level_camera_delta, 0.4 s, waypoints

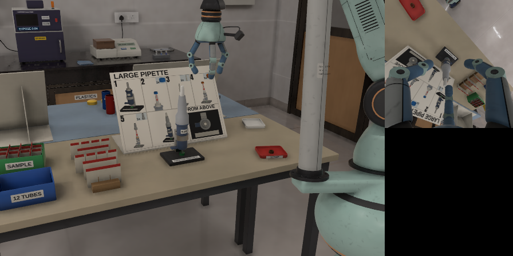R 53 236 1152, -2 100 1, -80 -1 -60, 69, tips 0 -43 146, 37 21 147, -37 21 146. Base. Camera 555, 0 35 94, 100 -1 0

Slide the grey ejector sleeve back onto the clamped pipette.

R503500498499500499500t500500500i500500500m500500501 B500500500
